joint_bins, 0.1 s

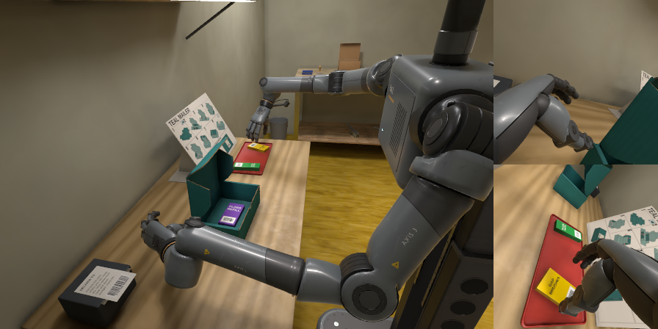R joints 36 67 -29 49 111 -78 -95, 560 -548 961, 12 -4 -99, 38 93 1, 74, tips 16 2 124, 28 92 125, 6 92 124, -17 92 121. L joints 20 22 -5 81 85 -43 4, 682 149 993, 13 -90 -41, -98 -6 -19, 75, tips 17 -1 124, 28 -92 125, 6 -92 124, -17 -93 121. Torso joints 766. Base. Camera 317 685 1506, 22 -85 -49, -97 -22 -4

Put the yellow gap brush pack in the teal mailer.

128 127 128 127 127 128 127 195 128 128 128 128 128 128 128 128 128 128 128 128 128 128 128 128 128 128 128 199 128 128 128 128 128 128 128 128 128 128 128 128 128 128 128 128
